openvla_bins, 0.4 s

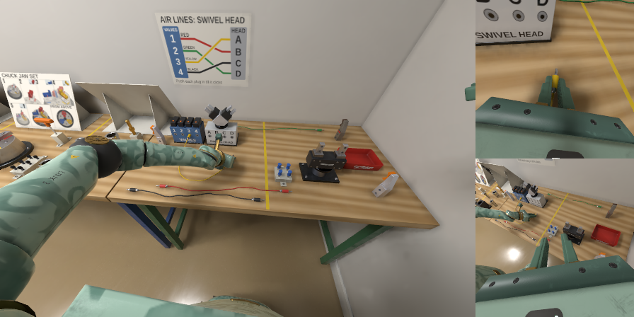R 380 -108 246, -41 -1 91, 85 -38 38, 26. L -36 0 751, 35 1 94, 89 32 -33, 13. Base. Camera 1434, 0 -70 -71

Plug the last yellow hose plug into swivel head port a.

128 128 128 128 128 128 59 128 96 95 128 138 138 0 128 128 128
